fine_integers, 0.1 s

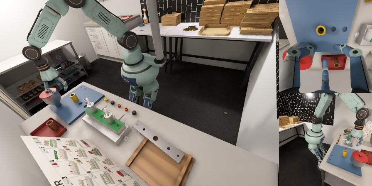R 475 -192 974, 1 0 -100, 49 87 0, 51, tips 0 -34 147, 29 17 146, -29 16 146. Base. Camera 633 653 1397, -54 -53 -65, -58 79 -17
47505,-19220,97415,7890,30345,2,5090,0,-3355,14650,2899,1659,14624,-2909,1641,14642,0,0,0

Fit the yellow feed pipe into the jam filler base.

44135,-20604,95402,7908,30412,-50,5101,0,-3287,14643,2832,1656,14615,-2863,1653,14630,-4,-4,0
